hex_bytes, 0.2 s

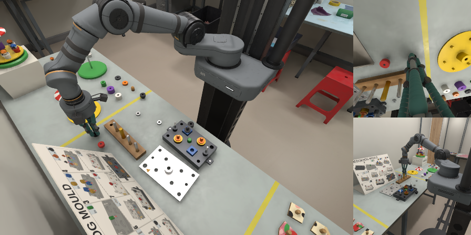R -330 633 424, 0 100 0, -98 0 22, 11. Base. Camera 657, 3 78 63, 100 -3 0

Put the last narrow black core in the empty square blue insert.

7FD7E4728800800800FF2800800800
